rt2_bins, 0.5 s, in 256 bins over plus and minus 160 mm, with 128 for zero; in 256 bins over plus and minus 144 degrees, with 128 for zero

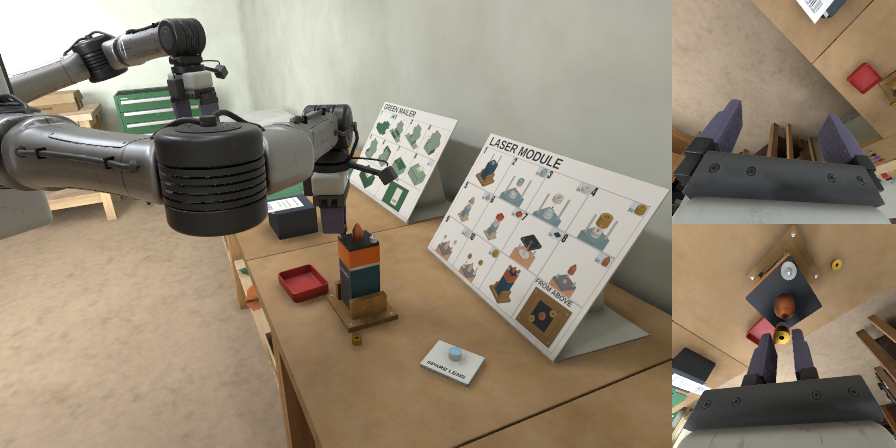R 417 -491 179, 0 0 -100, -85 -53 0, 22. L 441 -80 330, 0 0 -100, 0 -100 0, 94. Base. Camera -128 -963 495, 69 60 -40, 63 -77 -6

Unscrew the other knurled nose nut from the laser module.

0 140 127 128 128 128 75 195 128 128 128 128 128 128 0 128 128 128
